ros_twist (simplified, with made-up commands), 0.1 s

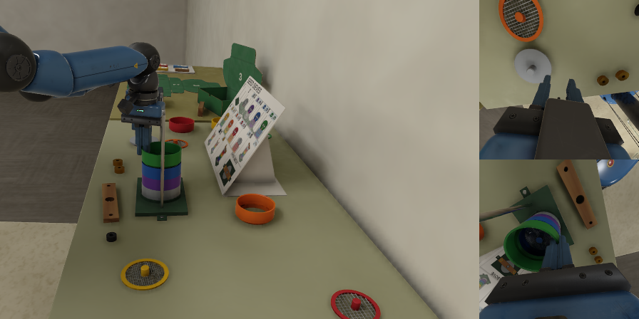R 530 248 131, 0 0 -100, -96 26 0, 4. L 512 567 90, 0 0 -100, -36 -93 0, 34. Base. Camera 540 -703 513, 23 89 -38, 97 -21 9

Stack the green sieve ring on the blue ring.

right_twist: {linear: {x: 0.000, y: 0.001, z: -0.021}, angular: {x: 0.00, y: 0.00, z: 0.00}}
right_gripper: {position: 0.000}
left_twist: {linear: {x: 0.000, y: 0.000, z: 0.000}, angular: {x: 0.00, y: 0.00, z: 0.00}}
left_gripper: {position: 0.034}
cmd_vel: {linear: {x: 0.000, y: 0.000}, angular: {z: 0.00}}
